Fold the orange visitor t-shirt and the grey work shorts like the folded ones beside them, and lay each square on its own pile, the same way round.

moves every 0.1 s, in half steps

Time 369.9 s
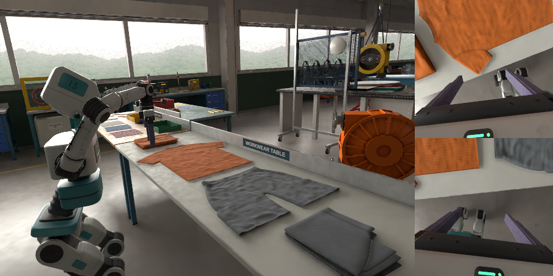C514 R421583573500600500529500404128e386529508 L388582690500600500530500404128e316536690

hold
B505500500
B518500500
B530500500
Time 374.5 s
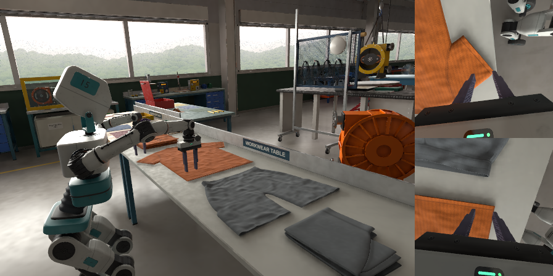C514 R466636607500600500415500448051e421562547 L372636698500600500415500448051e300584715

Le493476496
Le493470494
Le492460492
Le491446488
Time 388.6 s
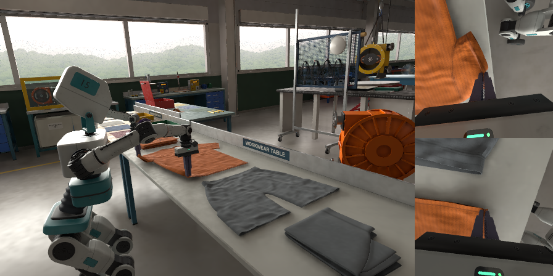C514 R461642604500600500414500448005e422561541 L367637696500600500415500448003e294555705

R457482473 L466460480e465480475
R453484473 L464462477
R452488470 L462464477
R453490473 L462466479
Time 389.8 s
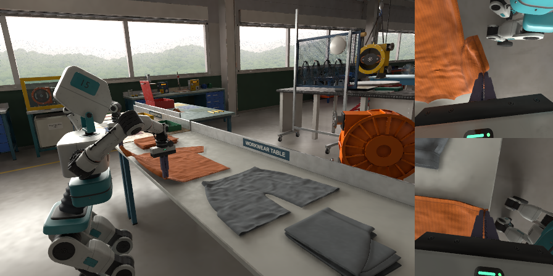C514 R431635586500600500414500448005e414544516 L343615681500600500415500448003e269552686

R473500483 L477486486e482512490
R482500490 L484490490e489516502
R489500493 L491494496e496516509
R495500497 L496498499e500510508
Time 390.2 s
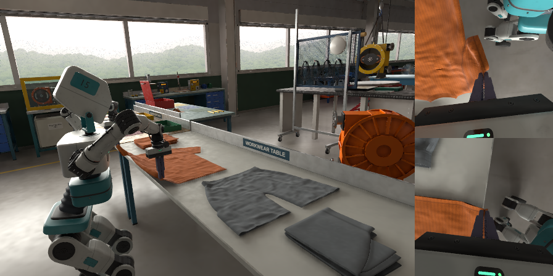C514 R426635583500600500414500448005e413543513 L340613679500600500414500448003e266555686

hold
hold
hold
hold
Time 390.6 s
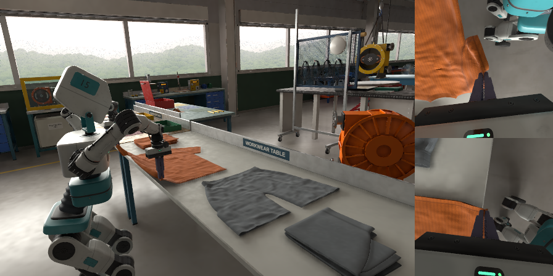C514 R426635583499600500414499448005e413543513 L339613679499600500415499448003e266556686

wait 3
R502500500 L504498501
L507496504
R503500503500500502500 L512494509
R507500504499500504500 L518492512500500502500
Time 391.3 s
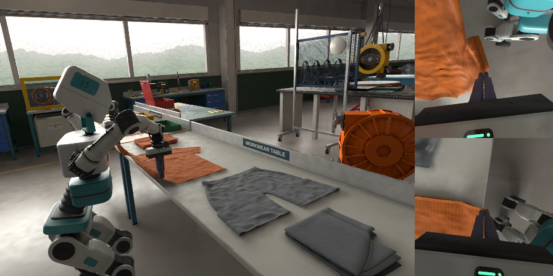C514 R427635583499600500414499448005e413543514 L341612680499600500415499448003e267555687

R509502504497500505500 L525490514
R511502505497500505500 L533490518
R515500508496498507500 L538488523498500501500
R514502509494500509500e508508529 L543488527
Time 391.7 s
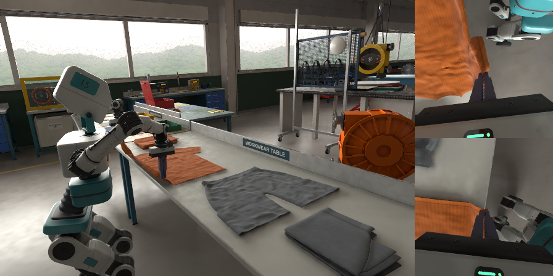C514 R429635584494600497415494448005e415546517 L348610684497600499415497448003e275552692

R516502510494500509500 L550490532499500504500
R516502510494500509500 L552492533499500504500e558472518
R518504510494500509500 L556498534497500503500e560474514
R516504510494500509500 L555502536497500505500e565476513
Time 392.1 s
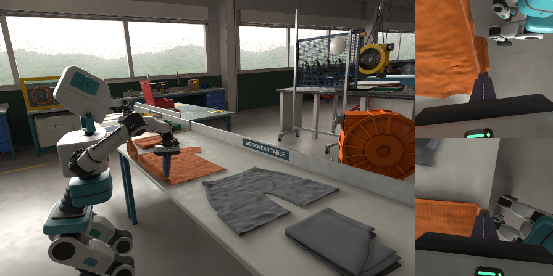C514 R433636587487599492415485449005e418548524 L359608691494600497415493448003e288546696

R516504510494500509500 L555504536494500507500e571478512
R516506510496500509500 L556506534494500507500
R514506509496500509500 L556510534496500507500
R514506509494500509500 L554512533496500507500
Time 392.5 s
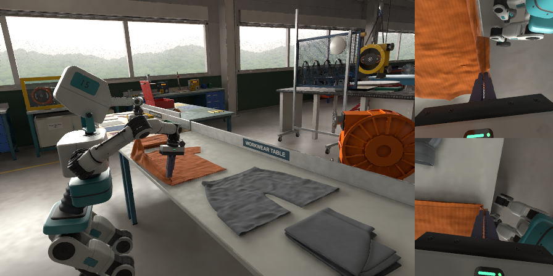C514 R436637589480597488417477450005e420553530 L371610699488599493415486449003e305542699

R514508509494500509500 L552514533496500507500
R514508509494500509500 L550518532496500507500
R515508508494500509500 L550524532496500507500
R513510507494500509500 L548532532494500507500
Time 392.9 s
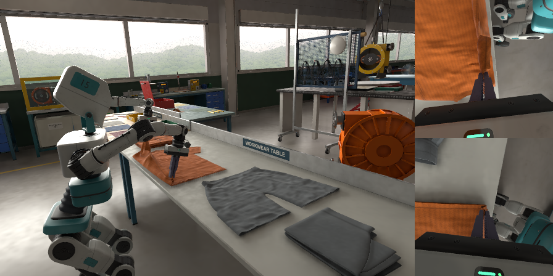C514 R439638591473595484419468451005e422558538 L383614706481598489417478449003e322542700

R513510507496500509500 L547538529494500509500e573530511
R512510509496500509500 L545542529496500509500e571536511
R513512507494500507500 L541544526496500507500e565542511
R511512505494498507500 L536546523496500507500e560542508
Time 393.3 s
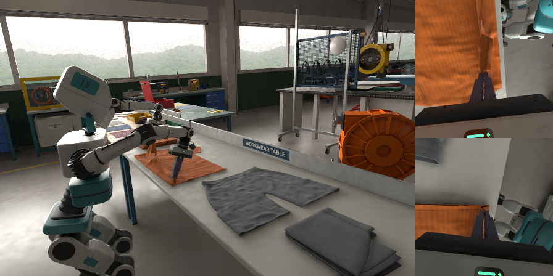C514 R442641593466592480421461452005e423565545 L392623712474595485418470450003e338549702

R509512504494498507500 L532548522496500507500
R507512506494500507500 L530550519497500505500
R507512506496500507500 L527550517497500505500
R505510503497500505500 L523548516497500505500
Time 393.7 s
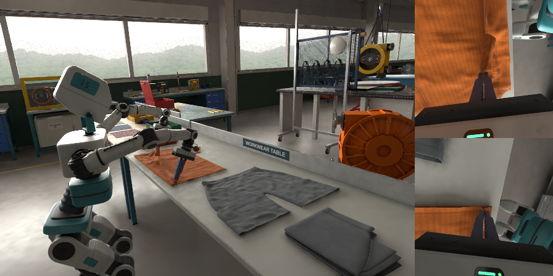C514 R444643594461589477424455453005e423572552 L399633717469593482420464451003e351558702

R503510503497500505500 L520544513497500505500
R503508503497500503500 L514540509497500503500
R503506503497500503500 L511534507500500502500
R501506502 L507526504500500502500
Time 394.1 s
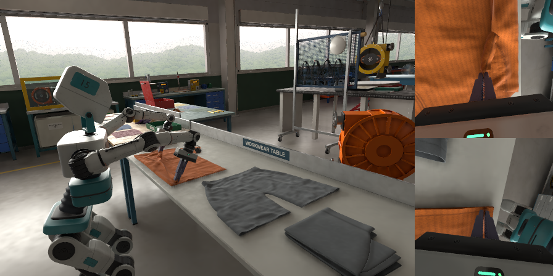C514 R444645595458587475425451454005e422577557 L402642719466592480422461452003e359566700

R500506500500500502500 L505516503
R502502500 L503510503
hold
L500502500
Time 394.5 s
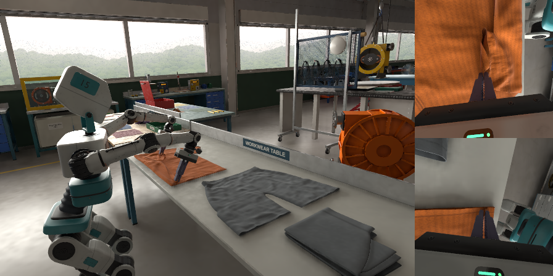C514 R445646595458587475426451455005e422578558 L403645719466592479422460452003e361568700

L500500500500500502500
hold
hold
hold
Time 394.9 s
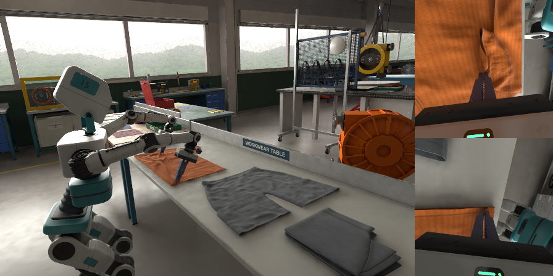C514 R445646595458587475426451455005e422578558 L403645719465591479422459452003e361568700

R502500500 L500500500500500498510
R503500503501500496510 L503500503503500497511
R505500503504500493500 L507500506504500493500
R511498505507500489526 L509498506505500489527
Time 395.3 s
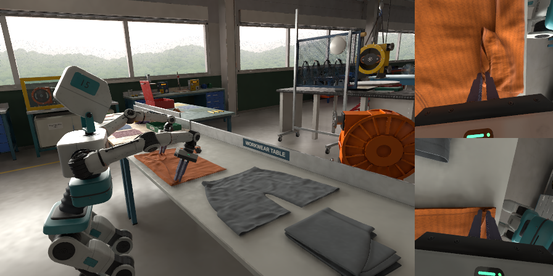C514 R446646595461589476424454454023e422576556 L404645720469593481420464452022e360567700

R515498508507500487500 L512498509508500485500
R516496512510500484509 L516498510510500484510
R518498512510500482500 L518500510510500484500
R520498511510500482509 L520500511508500483509
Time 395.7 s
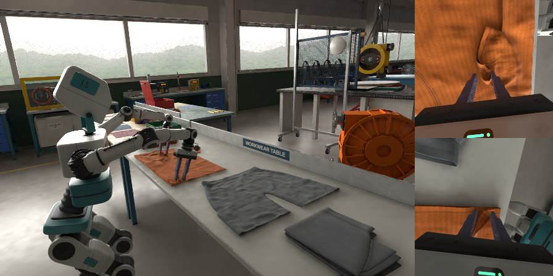C514 R449645598472594482419467451048e423570551 L408645722480597488417477450049e354563702

R522500513510500482500 L522500513508500485500
R522498513512500482500 L522500513509500486500
R523496514509500486500 L522498511507500487500
R523496514507500487500 L522496513507500489500
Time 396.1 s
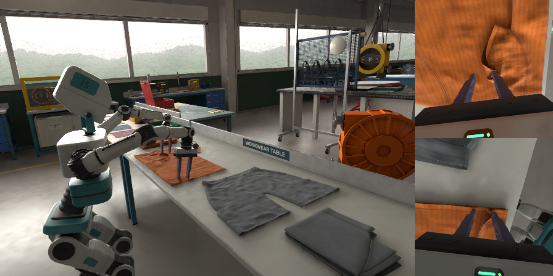C514 R454645601484598490416481449049e423566547 L412644725490599494415488449050e351561703

R523494514507500489500 L523494516504500491500
R522490511507500489500 L523490514504500493500
R523488514507500489500e494486501 L523488514506500493500
R523488514506500491500 L522488513506500491500e505492495
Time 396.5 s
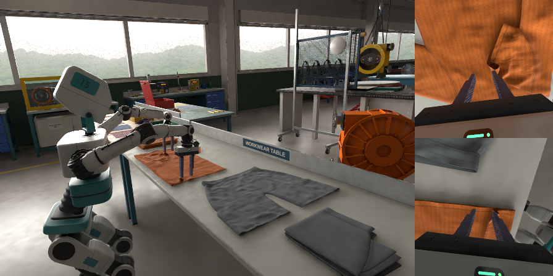C514 R459643603492600494415490448049e422564546 L417642728496600497415495448050e352561703

R520488513506500491500 L520488513504500493500e503494495
R516490510504500493500 L517490508503500495500e503496497
R511492507503500495500 L511494505503500497500e503496497
R505496503 L507496504
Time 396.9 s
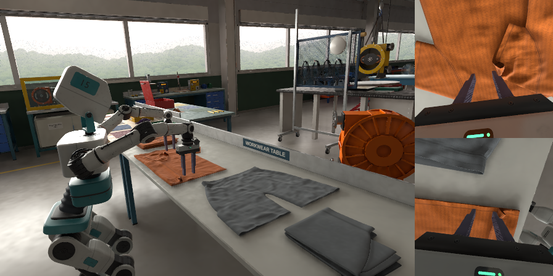C514 R462640605497600498415496448049e422562546 L421640730500600500415500448050e352560702

L503496503500500498500
R502500500
hold
hold
hold
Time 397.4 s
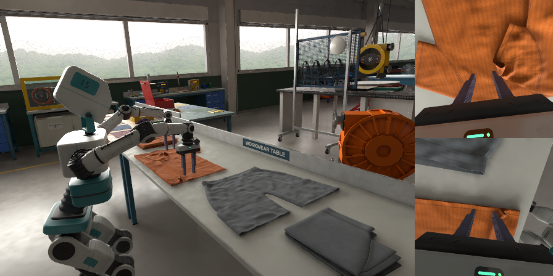C514 R463640605497600498415496448049e422562546 L421640730500600500414500448050e352560702

R496498499 L497498497
R495496497 L493496496
R491492494500502498500 L487492493
R486488491501502496500 L482490490
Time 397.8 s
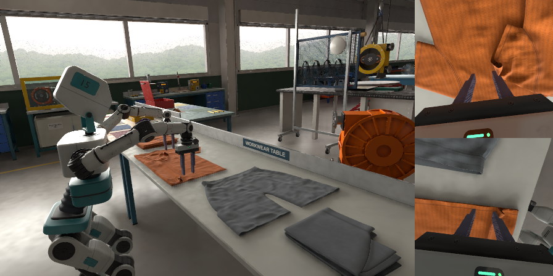C514 R461639605498600498414497448049e421561545 L419639729500600500415500448050e350559702

R480488487503500497500 L477490484
R477490484 L473490483
R475492484502500499500 L471492483
R475496484 L469496483
